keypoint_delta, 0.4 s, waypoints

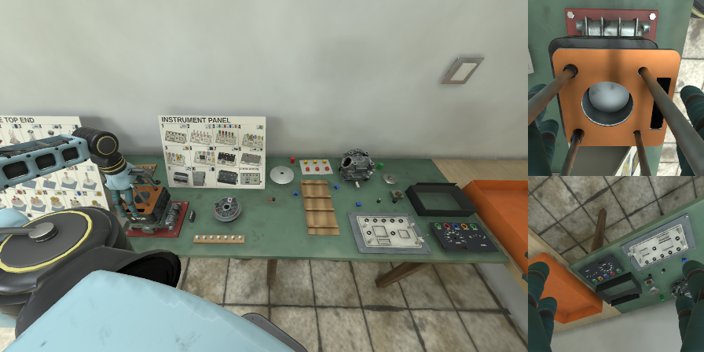R 482 323 58, 17 94 29, -85 0 52, 112, tips 19 -66 131, 19 66 131, -19 66 131, -19 -66 131. L -408 520 369, -2 100 -1, -1 -1 -100, 112, tips 19 64 132, 19 -64 132, -19 -64 132, -19 64 132. Base. Head 31 49. Camera 1461, 0 75 66, 100 0 0

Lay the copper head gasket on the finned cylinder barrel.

R501500500500500500500500500t500500500i500500500m500500500r500500500 L500440500500500504500500496t500501500i500498499m500499500r500501500 B500500500
